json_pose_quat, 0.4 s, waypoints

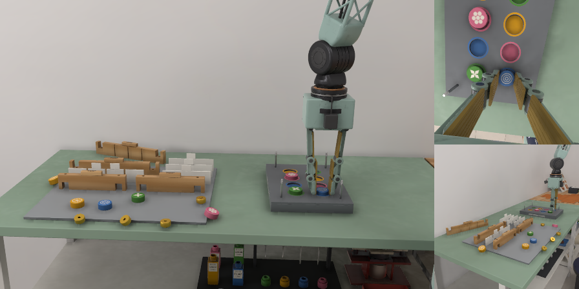R 485 -139 56, 0 0 -100, -79 -61 0, 35. Base. Camera -81 958 530, 62 -73 -29, -76 -65 0
{"arm": {"position": [0.485, -0.139, 0.056], "rotation": [0.001, 0.897, -0.443, 0.000], "gripper": 0.035}, "base": [0.000, 0.000, 0.000]}

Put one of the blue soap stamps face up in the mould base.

{"arm": {"rotation": [-0.003, 0.897, -0.443, 0.002], "gripper": 0.050}}
